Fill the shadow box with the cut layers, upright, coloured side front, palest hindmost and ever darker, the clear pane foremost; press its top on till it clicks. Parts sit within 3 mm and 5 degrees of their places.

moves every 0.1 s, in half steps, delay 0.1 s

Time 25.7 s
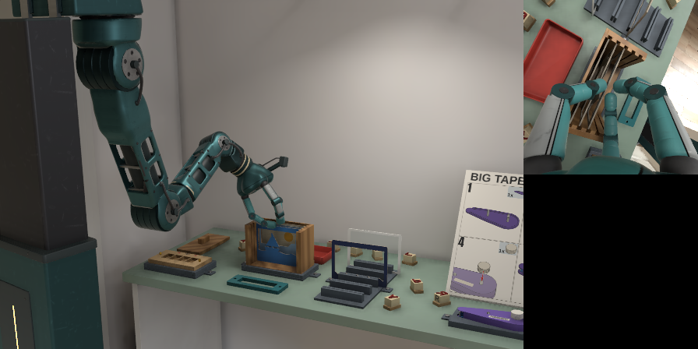C512 R504627682549583474450501413016t500482652i513508651m486508651e437603628

Rm498501501
R501496498
R511478493
R525460485
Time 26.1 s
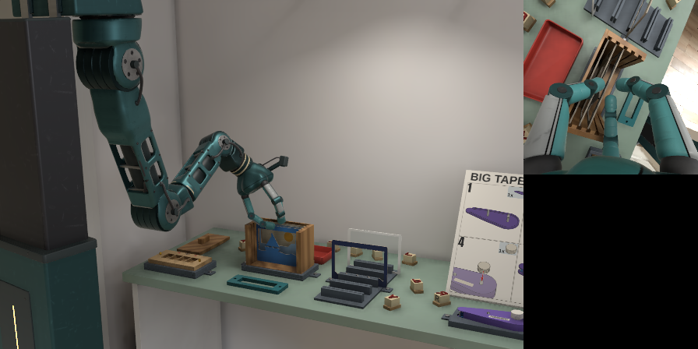C512 R505626682549583474450501413019t500481652i515509652m484509652e437603628

R551464469499500502500
R573480454
R587494447499500502500
R591506445496500502500
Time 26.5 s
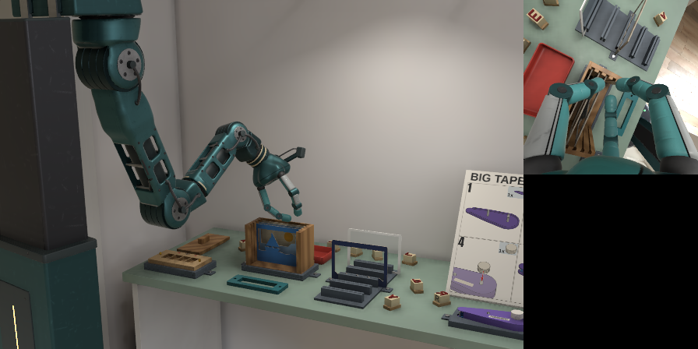C512 R520620673548584473450500413019t500481652i515509652m484509652e445601628

R589510444
R588510445497498500500
R588512445
R587510447499498502500
